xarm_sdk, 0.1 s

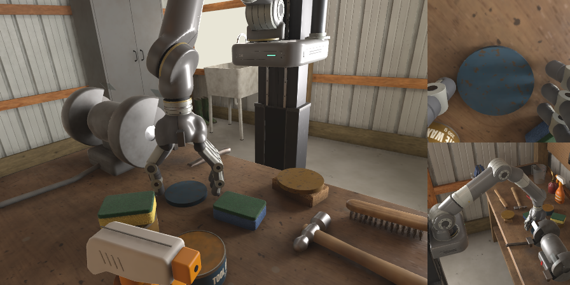R 657 153 911, 0 0 -100, -74 67 0, 107, tips 0 -66 176, 30 64 178, 0 64 179, -30 64 178. Camera 1025 580 1235, -69 -62 -37, -65 76 -6
arm.set_servo_cartesian([657.0, 152.8, 910.6, 179.9, 0.2, -132.1])
arm.set_gripper_position(596)
arm.move_thumb(0.0, -65.8, 176.3)
arm.move_index(30.3, 63.9, 178.4)
arm.move_middle(0.0, 64.4, 178.7)
arm.move_ring(-30.3, 64.1, 178.5)

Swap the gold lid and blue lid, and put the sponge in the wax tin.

arm.set_servo_cartesian([657.1, 152.8, 910.8, 179.9, 0.2, -132.1])
arm.set_gripper_position(506)
arm.move_thumb(0.0, -54.8, 176.3)
arm.move_index(30.3, 52.9, 178.4)
arm.move_middle(0.0, 54.4, 178.7)
arm.move_ring(-30.3, 53.1, 178.5)
